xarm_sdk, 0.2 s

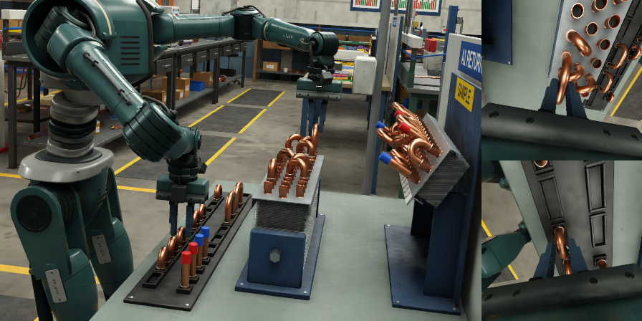R 268 -79 39, 1 0 -100, 100 0 1, 23. L 538 206 257, 0 0 -100, -100 0 0, 15. Base. Camera 626 -1542 536, -15 97 -21, 98 17 6
right.set_servo_cartesian([268.2, -79.2, 39.2, 179.7, 0.1, 90.0])
right.set_gripper_position(179)
left.set_servo_cartesian([537.5, 206.0, 257.5, 179.9, -0.2, -90.2])
left.set_gripper_position(117)
base.move(0.0, 0.0, 0.0)

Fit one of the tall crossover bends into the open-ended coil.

right.set_servo_cartesian([268.5, -79.0, 39.4, 179.7, 0.1, 90.0])
right.set_gripper_position(1)
left.set_servo_cartesian([537.6, 206.1, 255.5, 179.9, -0.2, -90.2])
left.set_gripper_position(233)
